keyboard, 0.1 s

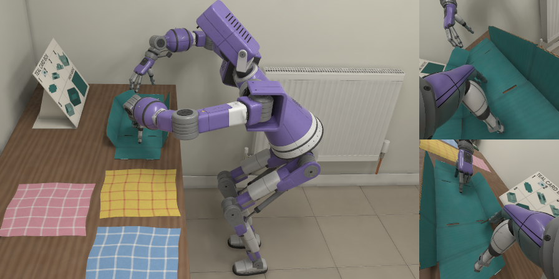R -262 960 1956, 0 100 0, -66 -1 -75, 96, tips 15 -13 123, 21 102 125, 4 106 125, -13 107 121. L -243 1039 1653, -1 100 1, 9 1 -100, 73, tips 15 14 121, 15 -105 124, 6 -43 74, -10 -40 66. Base. Camera 1051, 3 54 84, 100 -6 0

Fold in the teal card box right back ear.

R> d13 r10 w4 q1 L> x15
